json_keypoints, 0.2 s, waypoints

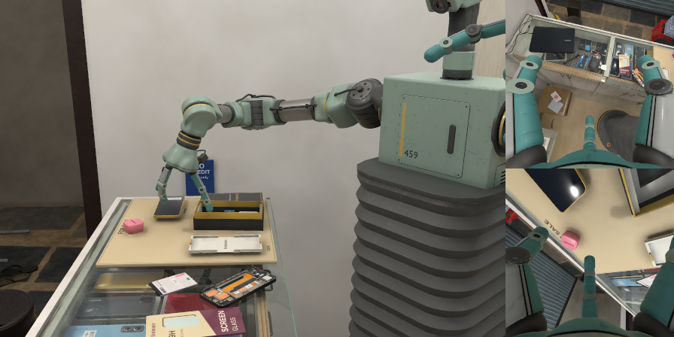R 475 -510 103, 33 -19 -92, 23 97 -12, 113, tips 0 -73 147, 98 56 127, -7 4 147. L 475 297 471, 68 -34 -65, -4 -90 43, 142, tips 0 82 147, 71 -41 147, -71 -41 147. Base. Camera 1065 596 552, -59 -75 -29, -78 62 0
{"right": {"points": [436.2, -487.0, 214.1, 460.3, -574.5, 111.3, 490.6, -446.0, 95.1], "thumb": [0.0, -73.5, 147.1], "index": [97.5, 56.2, 126.7], "middle": [-6.7, 3.6, 146.7]}, "left": {"points": [393.1, 337.5, 548.8, 471.7, 223.6, 506.2, 478.3, 369.7, 436.2], "thumb": [0.0, 82.0, 146.6], "index": [71.1, -41.1, 146.5], "middle": [-71.1, -41.0, 146.5]}, "base": [0.0, 0.0, 0.000]}

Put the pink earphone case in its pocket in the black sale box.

{"right": {"points": [481.9, -499.6, 197.5, 501.5, -589.2, 95.3, 554.3, -466.8, 85.5], "index": [97.4, 56.8, 126.7], "middle": [-6.9, 3.6, 146.9]}, "left": {"points": [393.5, 337.5, 548.7, 472.1, 223.6, 506.1, 478.6, 369.6, 436.0]}, "base": [0.1, 0.0, 0.000]}
